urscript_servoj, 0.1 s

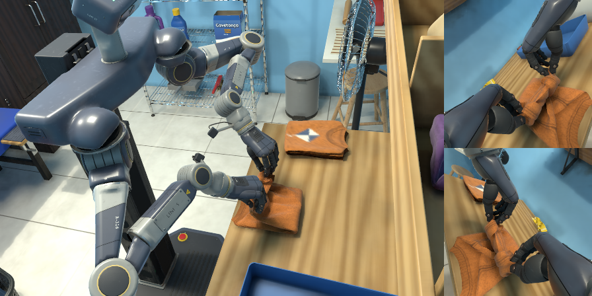R joints 59 68 -106 131 31 -57 46, 386 -70 107, 14 10 -99, 79 59 17, 0, tips 17 40 125, 22 55 126, 8 52 127, -13 47 122, -28 48 109. L joints 50 78 -111 131 23 -60 71, 387 62 105, 15 -9 -98, -86 48 -18, 1, tips 16 -41 125, 21 -58 126, 4 -55 126, -12 -50 122, -27 -52 110. Torso joints 554. Base. Camera 605 -729 922, -30 70 -65, 95 30 -12
servoj([1.0342, 1.1897, -1.8447, 2.2797, 0.5493, -0.9951, 0.7997]) # right
rq_move(255) # right
set_thumb([0.017, 0.040, 0.125]) # right
set_index([0.022, 0.055, 0.126]) # right
set_middle([0.008, 0.052, 0.127]) # right
set_ring([-0.013, 0.047, 0.122]) # right
set_little([-0.028, 0.048, 0.109]) # right
servoj([0.8677, 1.3665, -1.9369, 2.2909, 0.3982, -1.0506, 1.2405]) # left
rq_move(253) # left
set_thumb([0.016, -0.041, 0.125]) # left
set_index([0.021, -0.058, 0.126]) # left
set_middle([0.004, -0.055, 0.126]) # left
set_ring([-0.012, -0.050, 0.122]) # left
set_little([-0.027, -0.052, 0.110]) # left
set_torso([0.554])
set_base([0.000, 0.000, 0.0000])

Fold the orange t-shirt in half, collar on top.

servoj([1.0412, 1.1799, -1.8621, 2.2803, 0.5311, -0.9923, 0.8012]) # right
set_thumb([0.020, 0.079, 0.102]) # right
set_index([0.019, 0.032, 0.115]) # right
set_middle([0.005, 0.038, 0.119]) # right
set_ring([-0.013, 0.048, 0.122]) # right
servoj([0.8716, 1.3505, -1.9486, 2.2920, 0.3803, -1.0567, 1.2381]) # left
rq_move(255) # left
set_thumb([0.017, -0.064, 0.115]) # left
set_index([0.020, -0.047, 0.122]) # left
set_middle([0.005, -0.046, 0.122]) # left
